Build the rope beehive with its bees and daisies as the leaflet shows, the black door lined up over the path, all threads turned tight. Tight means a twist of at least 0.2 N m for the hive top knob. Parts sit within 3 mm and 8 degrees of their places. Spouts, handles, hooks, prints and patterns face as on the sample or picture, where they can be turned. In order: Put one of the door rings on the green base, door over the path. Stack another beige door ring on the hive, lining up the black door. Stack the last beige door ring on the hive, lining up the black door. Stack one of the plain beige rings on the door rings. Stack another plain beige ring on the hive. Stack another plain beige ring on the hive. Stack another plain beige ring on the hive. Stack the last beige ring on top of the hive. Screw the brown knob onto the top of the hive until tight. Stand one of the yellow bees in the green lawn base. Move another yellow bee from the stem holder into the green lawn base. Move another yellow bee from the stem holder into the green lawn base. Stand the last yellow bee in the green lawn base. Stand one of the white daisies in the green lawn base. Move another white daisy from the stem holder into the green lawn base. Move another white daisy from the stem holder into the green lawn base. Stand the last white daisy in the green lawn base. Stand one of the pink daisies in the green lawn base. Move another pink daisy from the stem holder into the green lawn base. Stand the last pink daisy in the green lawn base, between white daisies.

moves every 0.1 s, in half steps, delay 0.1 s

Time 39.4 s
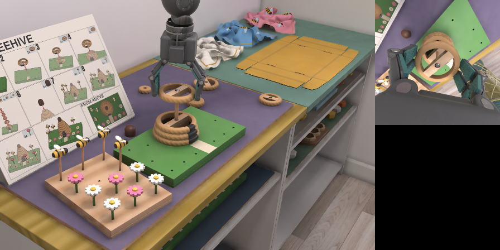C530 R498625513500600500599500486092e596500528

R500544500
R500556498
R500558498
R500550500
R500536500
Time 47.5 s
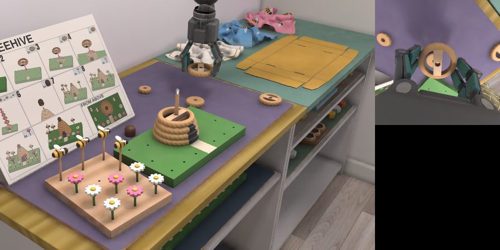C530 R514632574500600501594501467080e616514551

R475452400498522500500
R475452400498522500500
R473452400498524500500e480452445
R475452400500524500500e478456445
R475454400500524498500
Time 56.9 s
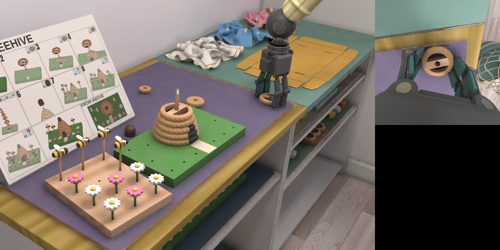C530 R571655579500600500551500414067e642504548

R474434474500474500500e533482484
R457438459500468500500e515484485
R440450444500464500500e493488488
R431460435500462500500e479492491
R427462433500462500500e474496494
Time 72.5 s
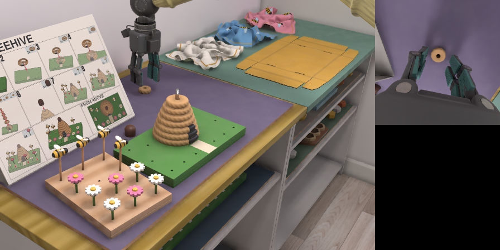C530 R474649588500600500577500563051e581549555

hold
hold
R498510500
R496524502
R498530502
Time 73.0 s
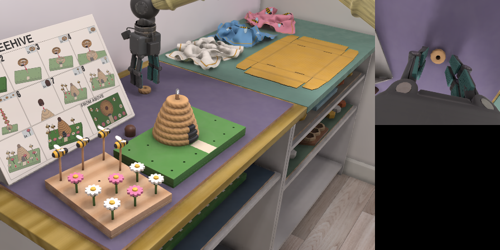C530 R473651588500600500577500563051e580550555

R500528502
R500516500
hold
hold
R500498500500500500474
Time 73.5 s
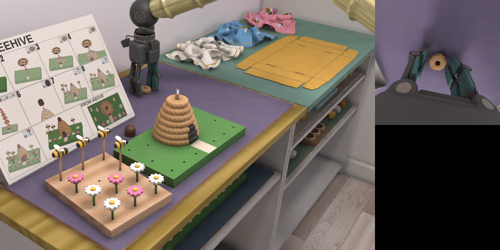C530 R473656588500600500577500563051e579552555

hold
hold
hold
hold
hold
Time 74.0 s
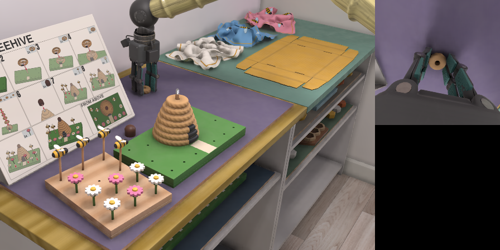C530 R473656588500600500577500563038e579552555

R502484498
R502466496
R507442481
R513430461
R522428436
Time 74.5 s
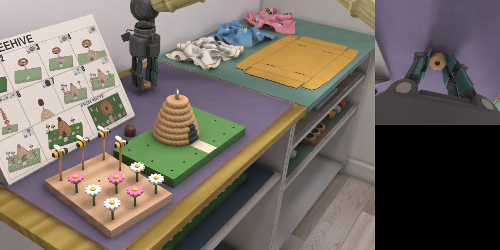C530 R474647586500600500577500563038e583545555

R528438418e540440495
R532448408
R533454405
R533454405
R533452403
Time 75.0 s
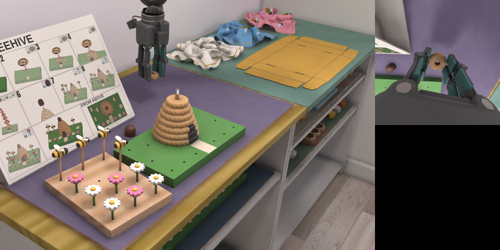C530 R481632563499600501577500563038e594528552

R531452404
R531454404
R533454403e527456480
R533454405e527458480
R533454405e522458474
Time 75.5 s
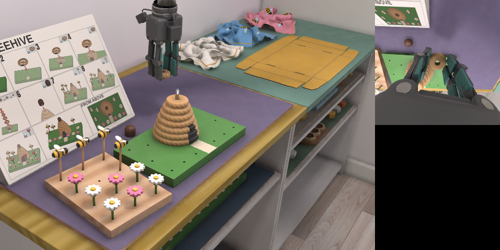C530 R490620537499600500577500563038e602514545

R532458406e520458471
R532472408e512464473
R528488416e506472477
R516510447
R506524477
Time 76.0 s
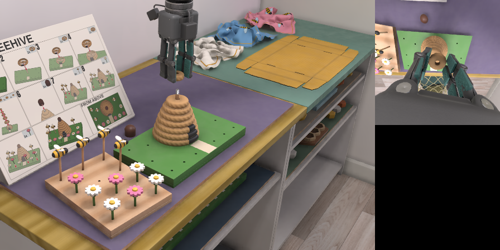C530 R498612514500600500577500563038e604505539

R500520496
hold
hold
hold
R500504498
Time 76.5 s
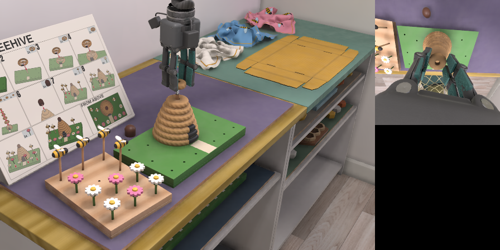C530 R498616513500600500577500563038e604506539

R500508498
R500516498
R500522498
R500522500
R500518500
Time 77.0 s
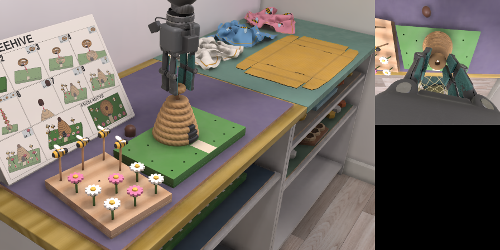C530 R498620513500600500577500563038e602507539

hold
hold
hold
R500506498
R500510498
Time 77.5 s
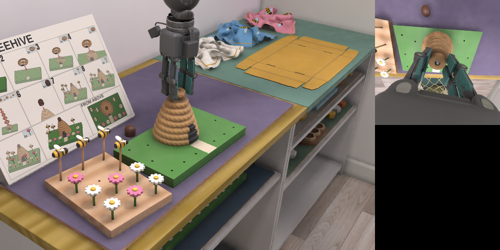C530 R498622513500600500577500563038e601508539

R500512498
R500512498
hold
hold
R502502498500500500512
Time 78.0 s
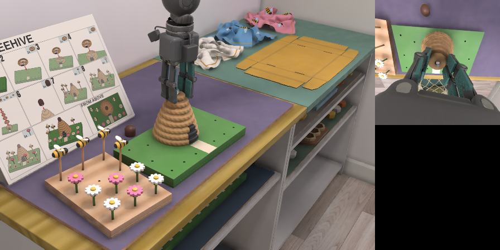C530 R498624513500600500577500563038e600508539

hold
hold
hold
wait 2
R500486500
R496470500
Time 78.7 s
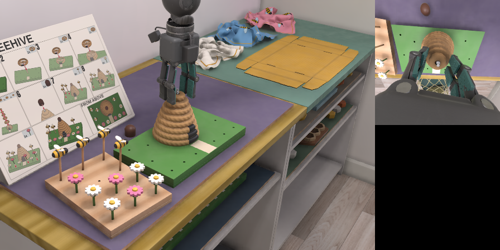C530 R498622513500600500577500563050e600508539

R480452505500496500500
R459446509500492500500
R429466515500488500500
R409498522500486500491e433536495
R403532523500484500500e421552495
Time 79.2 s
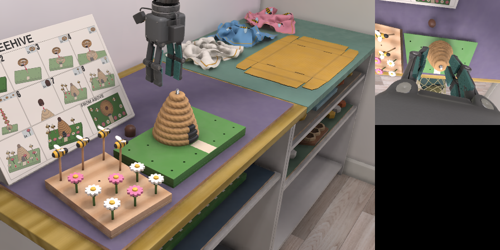C530 R484614516500600500572500570050e593511537

R413556522500486500500e421556495
R435576515502486502500e432556499
R457592511502486502500
R474598506500486502500
R486592503500488502500
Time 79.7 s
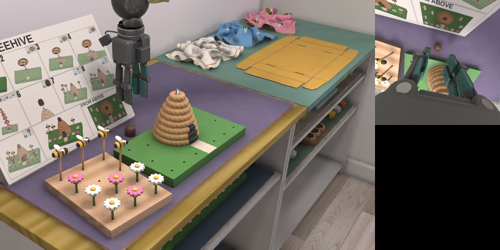C530 R469635521501600500562500578041e576526538

R494568500500490502500
R500542498
R502518498
hold
R500500500
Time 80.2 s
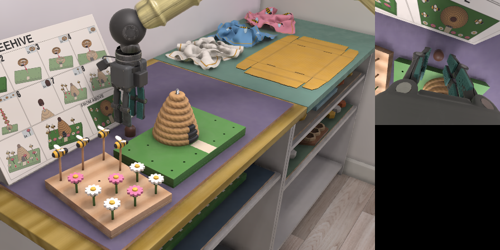C530 R468645521500600500559500581041e572531538

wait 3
R500508502
R500520502
R500532502
R500538502
R500534500
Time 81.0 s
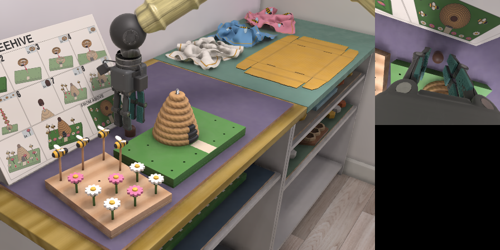C530 R468650521500600500559500581041e570534539

R500526500
R500512498
hold
hold
R500500500500500500474
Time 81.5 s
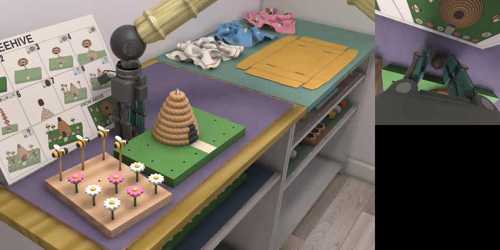C530 R468655521500600500559500581041e569535539

R500500500
hold
hold
hold
hold
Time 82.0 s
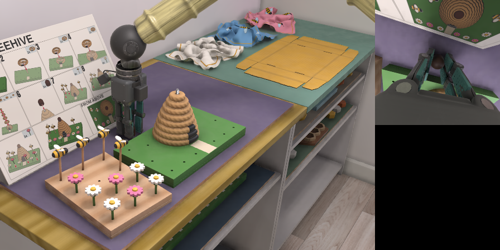C530 R468655521500600500559500581026e569535539

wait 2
R500484498
R502464498500498500500
R504434500500488500500e524478506
R506410500500478500500e535472510
R514398497500470500500e543464511
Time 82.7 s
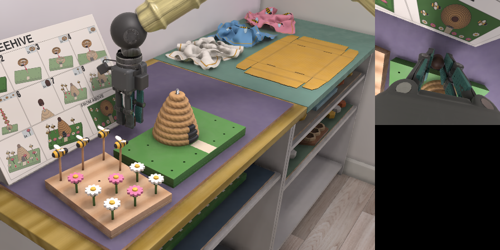C530 R468642521500600500551500586026e574530540

R523394490500466500500e549460511
R541398487502466498500e559458514
R557406484500466498500
R575424481500466498500
R587442476500464498500
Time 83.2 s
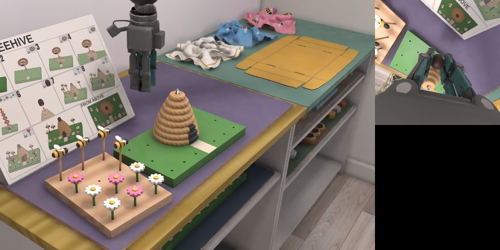C530 R483615517499600500519500598026e592519544

R592464474500464498500
R587484476500468498500
R555508486500478498500
R522524494500488498500
R504522498
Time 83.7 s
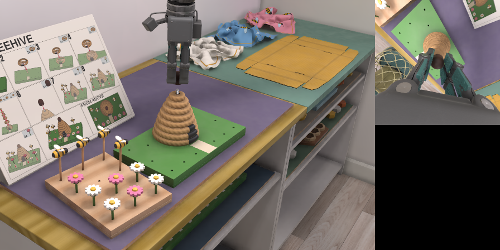C530 R498614513500600500497500600026e606517549

hold
R502500498
hold
hold
hold
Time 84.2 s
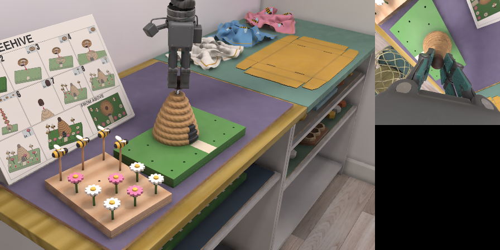C530 R498615513500600500497500600026e605517549

R500500500
R500502500500498500500
R500506500e501510508
R500508500
R500512500
R500514498
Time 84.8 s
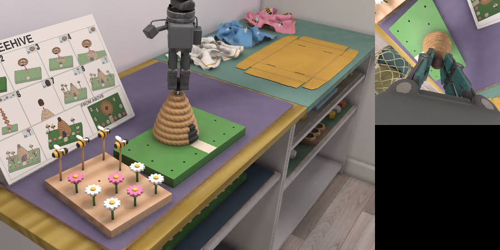C530 R498617513500600500496500600026e605518550

hold
hold
hold
R502504500
R502508500500504500500
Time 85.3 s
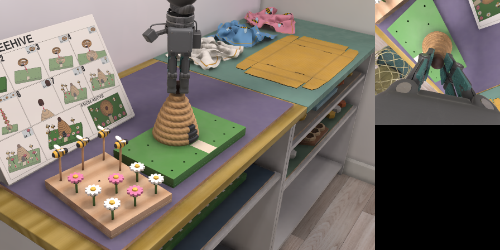C530 R498618513500600500496500600026e604519551

R502510500500516500500
R502510500500532500500
R502510498500552500500
R502510498500570500500
R502510498500588500500
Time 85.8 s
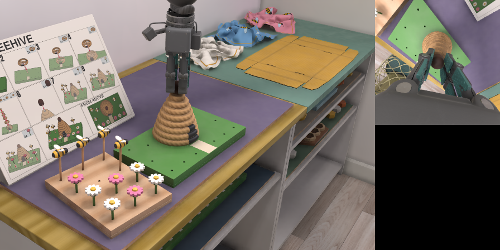C530 R498618513500600500526500597026e604514546

R502510498500602500500e491462461
R502510498500608500500
R502510498500608500500
R502512498500606500500
R502512498500606500500
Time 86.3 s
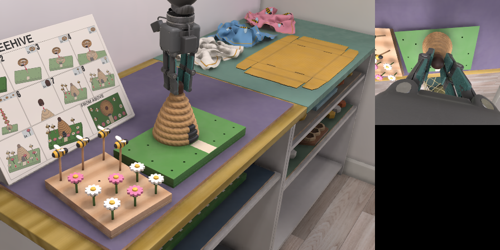C530 R498618513500600500594500535026e601502533

R502512498500608500500
R502512498500608498500
R502512498500608498500
R502512498500608498500e472464422
R502512498500608498500e470468420
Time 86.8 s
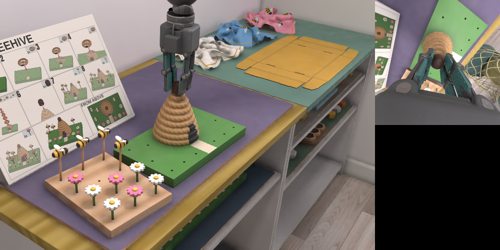C530 R498618513499600500580500440026e596490513

R502512498500608498500e468472414
R502512498500608498500e466478410
R502512498500608498500e464482410
R502512498500608498500e462486410
R502514498500608496500e460492411
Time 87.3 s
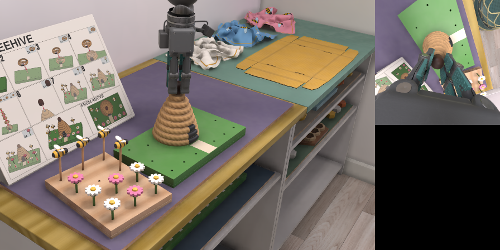C530 R498618513499600500493500400026e588484490

R502514498500606496500e460498411
R502514498500606498500e460504411
R504514498500608498500e458508409
R504514498500608498500e456514409
R504514498500608498500e456518411
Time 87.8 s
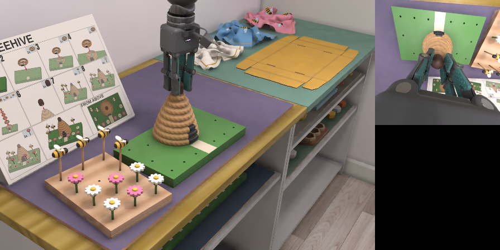C530 R498618513499600500413499451026e579484466

R504514498500608498500e454524413
R504514498500602496500e459526423
R502514498500596496500e473520454
R504514498500594498500e487510487
R504514498500594498500e494504502
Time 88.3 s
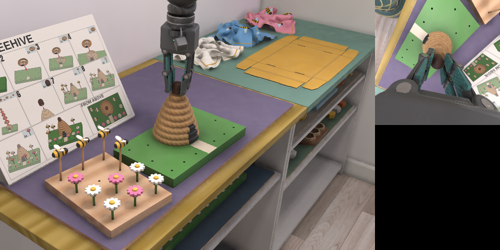C530 R498618513499600500409499542026e572488451

R504514498500594498500e494504504
R504514498500594498500e494504502
R504514498500592498500e494504504
R504514498498586498500e499502514
R504514498498578498500e494504504
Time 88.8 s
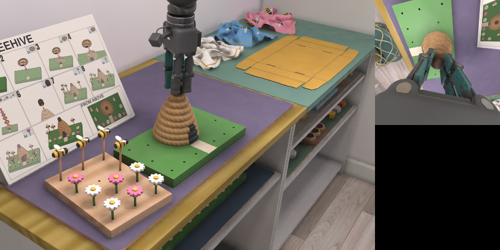C530 R498618513499600501473499596026e572487453

R504514498500560498500e494504504
R502514498500542498500e494504506
R504514498498522498500
hold
hold
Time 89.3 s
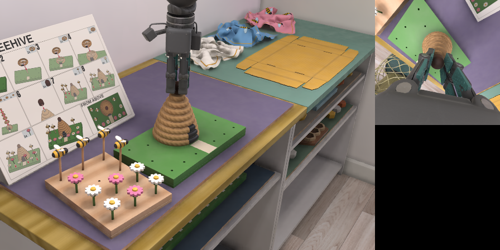C530 R498618513499600501513499599026e572487452

R504514498498500498510
R504514498500500498509
R502510498
hold
R500496498498498500500
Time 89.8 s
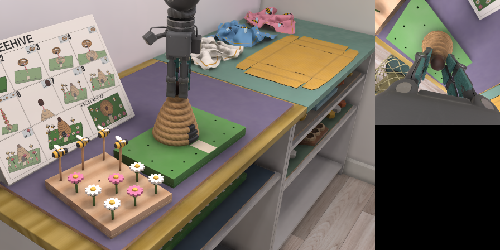C530 R498620513500600501513499599035e572488452

R500492500498484500500
R500488500500466500500
R500490500500444500500
R500496500500428500500
R500500500500412500500e533484574
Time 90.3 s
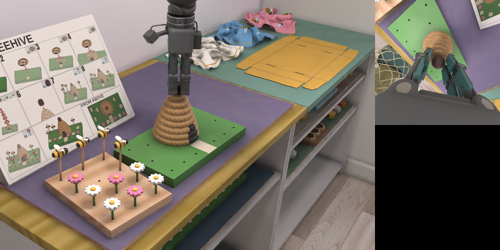C530 R498618513500600500474500597035e576485460

R500500500500400500500
R500498500498394500500
R500498500498394500500
R500500500498396500500e534502592
R500500498500394500500
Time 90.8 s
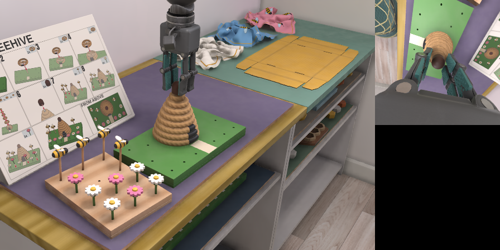C530 R498618513500600500409500542035e586483484

R500500500500394500500e532512592
R500500500498396500500
R500500500498396500500
R500500500500396500500e528526586
R500498498500394500500
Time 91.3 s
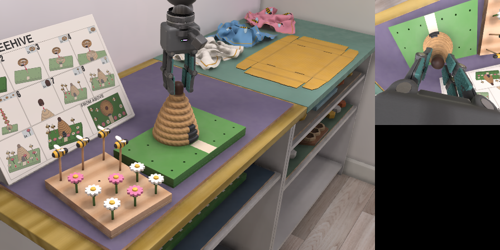C530 R498618513500600500415500447035e594488508

R500498498498394500500
R500500500498396500500e524540583
R500500500500396500500
R500500500500394500500e519546573
R500500498500394500500
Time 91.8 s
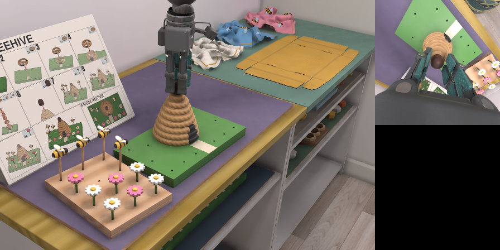C530 R498618513500600500499500400035e600499529

R498500500500396500500e515550565
R500500500500394500500
R500500500498394500500
R500500498498394500500e510548551
R500500498500394500500
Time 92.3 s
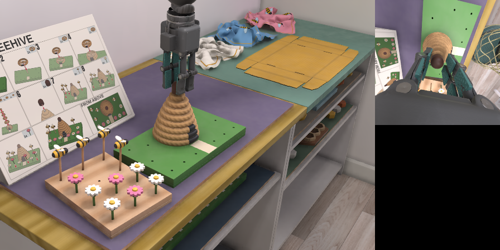C530 R498618513500600500584500445035e604512545

R500500500500396500500e505546542
R500500498500396500500
R500500500500394500500e505544536
R500500498500394500500
R500500498500394500500e502540528
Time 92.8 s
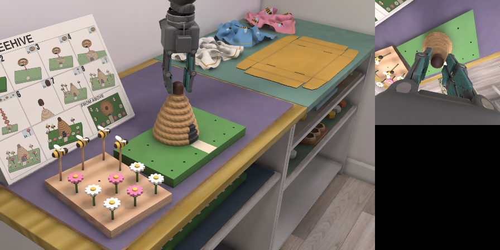C530 R498618513500600500592500540035e605524554

R500498500500394500500
R500500500500398500500e502538524
R500500498500408500500
R500500498500422500500
R500498498500440500500
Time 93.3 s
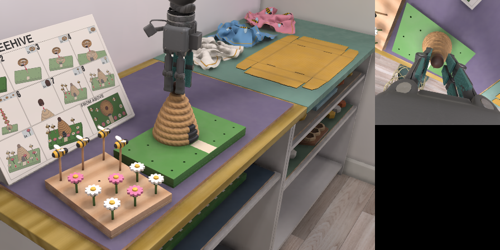C530 R498618513500600500517500599035e605532560

R500500500500460500500
R500500500500480500500e500512506
hold
hold
R500500498500500500480
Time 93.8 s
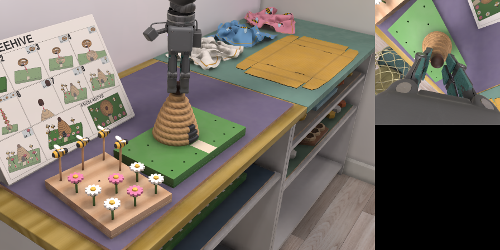C530 R498618513500600500497500600035e605534561

R500500498
hold
hold
R500500500500504500500
R500502500500518500500
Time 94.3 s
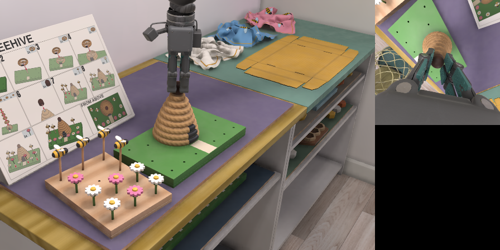C530 R498618513500600500498500600026e605534561

R500502500500534500500
R500502500500554500500
R500502500500572500500e499480488
R500502500500590500500
R500502500500602500500e499470480
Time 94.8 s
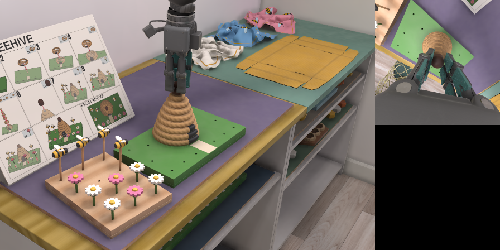C530 R498618513500600500552500585026e605529558

R500504500500606500500
R500504500500606500500e498464476
R500504500500606500500
R502504500500606500500e498460470
R502504498500606500500
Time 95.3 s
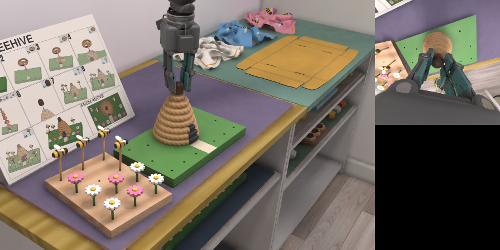C530 R498618513500600500599500512026e604519551

R502504498500606500500e495458462
R502504498500606500500
R502504498500606500500e491454455
R502504498500606500500
R502504498500606498500e486452445
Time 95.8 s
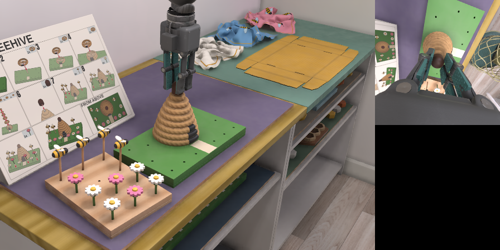C530 R498618513499600500564500423026e603506539

R502504498500606498500
R502504498500606498500e481454433
R502504498500606498500
R502504498500606498500e477458425
R502504498500606498500
